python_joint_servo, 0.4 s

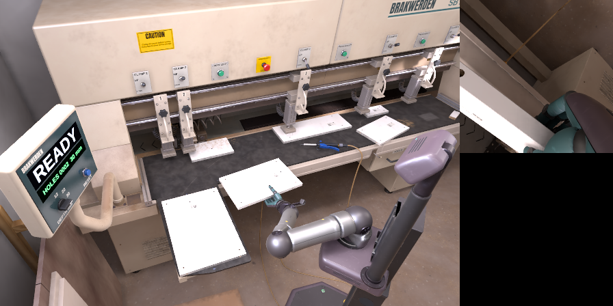R joints -49 91 -54 123 22 -40 -112, 520 -187 71, 79 -55 26, 18 -20 -96, 14, tips 15 35 124, 20 63 126, 4 63 126, -12 62 122, -26 57 109. Torso joints 784. Base. Camera 109 961 1327, 39 -66 -64, -86 -50 0
arm.servo_j([-0.851, 1.586, -0.950, 2.150, 0.384, -0.693, -1.960])
arm.gripper.move(0.014)
arm.move_thumb(0.015, 0.035, 0.124)
arm.move_index(0.020, 0.063, 0.126)
arm.move_middle(0.004, 0.063, 0.126)
arm.move_ring(-0.012, 0.062, 0.122)
arm.move_little(-0.026, 0.057, 0.109)
torso.move(0.784)
base.move(0.000, 0.000, 0.000)

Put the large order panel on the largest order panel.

arm.servo_j([-0.854, 1.609, -0.945, 2.139, 0.445, -0.703, -1.982])
arm.gripper.move(0.001)
arm.move_thumb(0.016, 0.065, 0.110)
arm.move_index(0.020, 0.041, 0.117)
arm.move_middle(0.005, 0.046, 0.118)
arm.move_ring(-0.012, 0.055, 0.120)
arm.move_little(-0.026, 0.056, 0.109)
base.move(-0.069, -0.049, 0.218)
